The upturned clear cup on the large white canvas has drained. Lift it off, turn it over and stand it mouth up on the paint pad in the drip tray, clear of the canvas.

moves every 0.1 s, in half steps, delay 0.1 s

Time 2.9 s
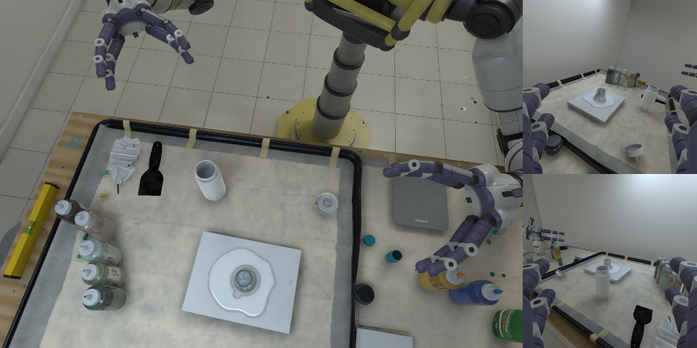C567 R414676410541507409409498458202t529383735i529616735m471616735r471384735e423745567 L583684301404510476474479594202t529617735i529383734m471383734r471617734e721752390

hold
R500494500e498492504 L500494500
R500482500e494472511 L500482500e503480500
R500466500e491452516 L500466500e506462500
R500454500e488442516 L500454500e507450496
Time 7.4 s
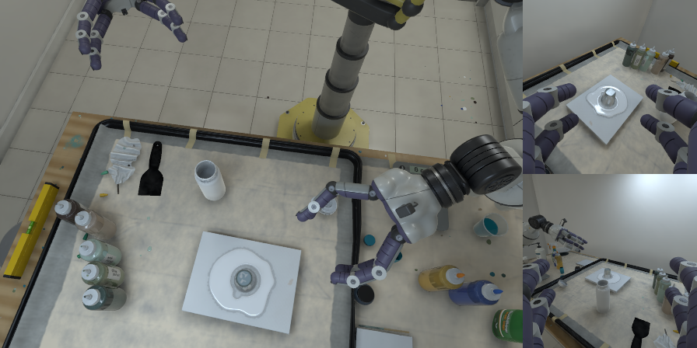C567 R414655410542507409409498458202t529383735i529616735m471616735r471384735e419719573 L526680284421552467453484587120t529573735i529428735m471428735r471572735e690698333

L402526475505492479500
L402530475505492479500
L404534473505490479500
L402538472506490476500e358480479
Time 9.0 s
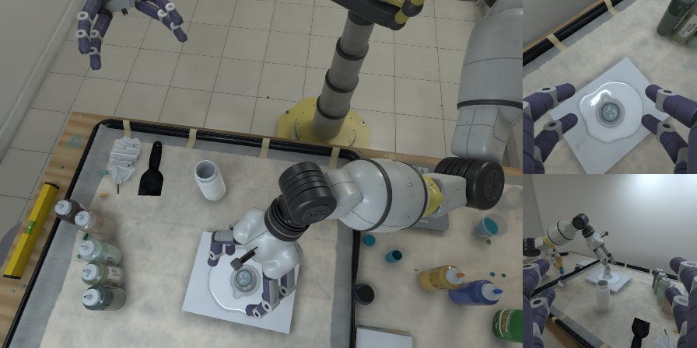C567 R414655410541507409409498458202t529383735i529616735m471616735r471384735e420719573 L482707270460585466435500576120t529573735i529427735m471427735r471572735e620684323

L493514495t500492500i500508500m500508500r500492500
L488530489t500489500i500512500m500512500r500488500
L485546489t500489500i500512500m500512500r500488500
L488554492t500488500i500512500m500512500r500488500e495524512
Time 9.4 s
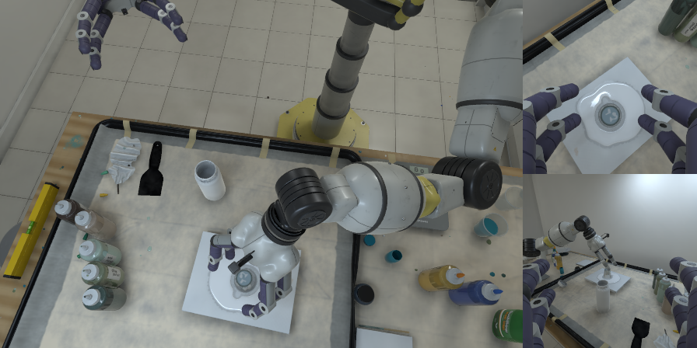C567 R414655410541507409409498458202t529383735i529616735m471616735r471384735e420719573 L480712268461585466435500576099t529563735i529438735m471438735r471562735e619685324

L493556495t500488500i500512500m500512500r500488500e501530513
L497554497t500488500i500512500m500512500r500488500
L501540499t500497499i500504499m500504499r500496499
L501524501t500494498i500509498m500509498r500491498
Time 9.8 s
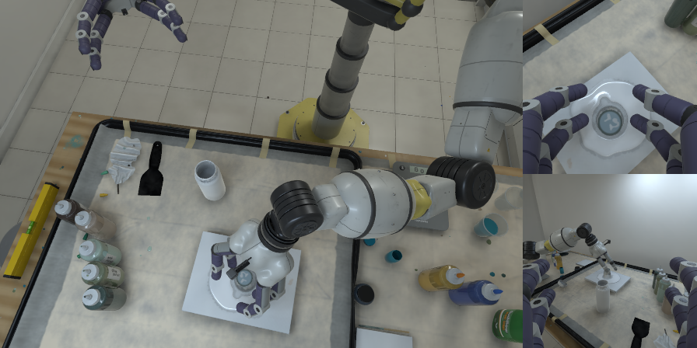C567 R414655410541507409409498458202t529383735i529616735m471616735r471384735e419719573 L479723267461585466435500576073t529549735i529451735m471451735r471549735e619691326

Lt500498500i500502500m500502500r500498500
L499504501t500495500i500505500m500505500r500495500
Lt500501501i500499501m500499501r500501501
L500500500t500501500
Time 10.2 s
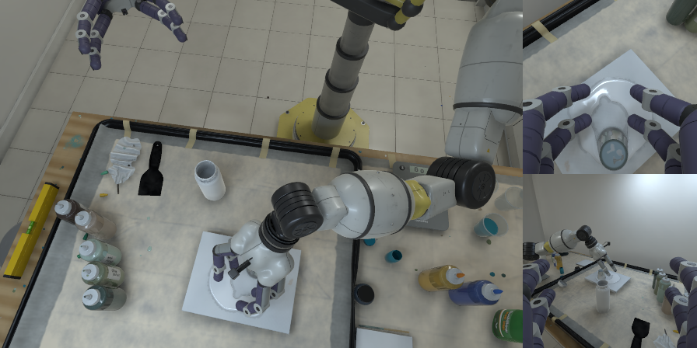C567 R414655410541507409409498458202t529383735i529616735m471616735r471384735e420719573 L479725268460585465435500576065t529546734i529455734m471455734r471545734e620691326

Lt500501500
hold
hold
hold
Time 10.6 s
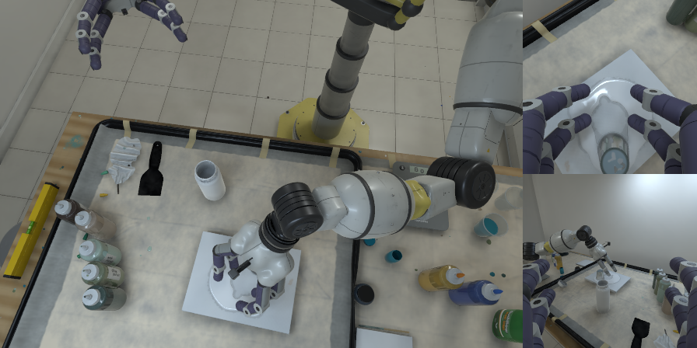C567 R414655410541507409409498458202t529383735i529616735m471616735r471384735e420719573 L479725268460585466435500576068t529547734i529454735m471454735r471546735e620691326

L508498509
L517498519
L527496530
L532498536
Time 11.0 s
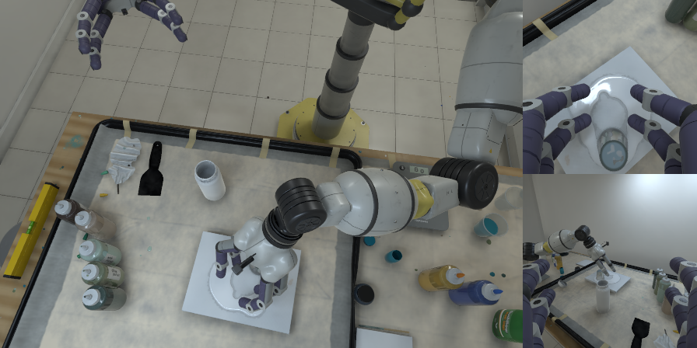C567 R414655410541507409409498458202t529383735i529616735m471616735r471384735e420719573 L482724271460585465435500576068t529547734i529454735m471454735r471546735e624693326

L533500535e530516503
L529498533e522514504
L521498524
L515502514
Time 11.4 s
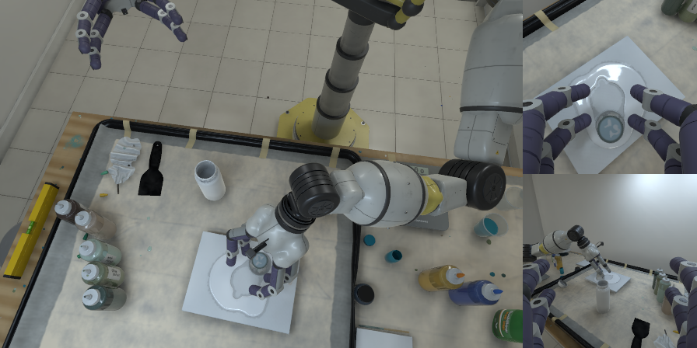C567 R414655411541507409409498458202t529383735i529616735m471616735r471384735e420719573 L488723278460584465435500576068t529547734i529454735m471454735r471546735e630696327

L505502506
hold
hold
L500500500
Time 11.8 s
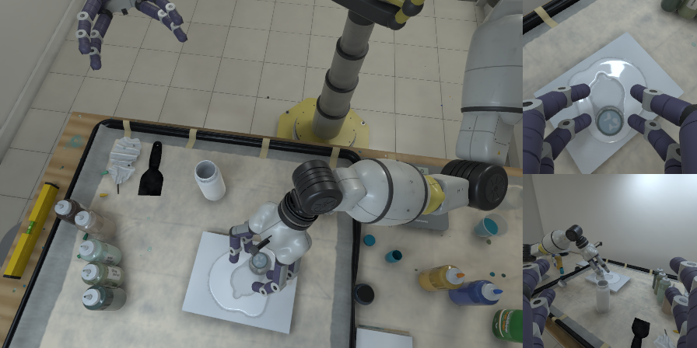C567 R414655410541507409409498458202t529383735i529616735m471616735r471384735e420719573 L489724279460585465435500576068t529547734i529454735m471454735r471546735e630696327

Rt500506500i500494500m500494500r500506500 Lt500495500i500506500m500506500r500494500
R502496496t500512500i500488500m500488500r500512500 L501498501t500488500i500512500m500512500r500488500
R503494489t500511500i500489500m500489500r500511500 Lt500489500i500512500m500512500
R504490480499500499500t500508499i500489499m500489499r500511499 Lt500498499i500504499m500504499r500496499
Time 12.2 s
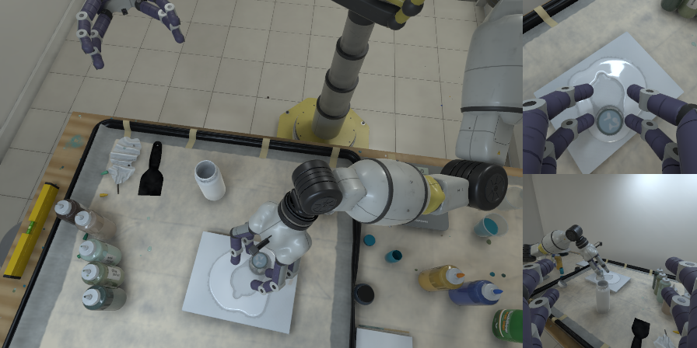C567 R414655409541507409409498458185t529395735i529605735m471605735r471395735e419718572 L489723279460585465435500576047t529536734i529464735m471463735r471537735e630696327

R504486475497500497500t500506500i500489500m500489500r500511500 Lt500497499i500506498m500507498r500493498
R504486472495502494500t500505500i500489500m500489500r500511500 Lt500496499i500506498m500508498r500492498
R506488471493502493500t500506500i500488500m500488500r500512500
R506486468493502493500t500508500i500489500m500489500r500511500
